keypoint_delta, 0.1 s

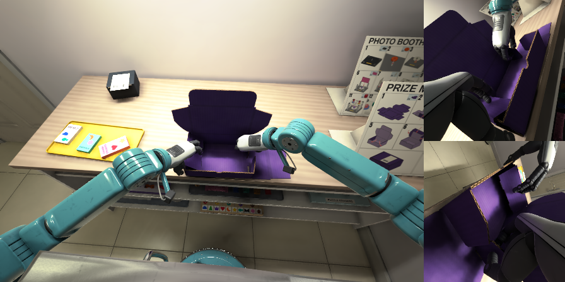R 128 535 353, 12 89 44, -99 6 14, 0, tips 17 36 107, 20 50 108, 6 45 61. L -73 509 279, 7 98 20, -62 20 -76, 71, tips 15 -6 124, 21 -94 125, 4 -90 125. Base. Head 5 54. Camera 563, 0 81 58, 100 0 0

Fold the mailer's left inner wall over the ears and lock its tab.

R501511499501500498501500498t504524485i504482484m500499502 L502501492517500504488495511t500500500i500506500m500502500 E500500
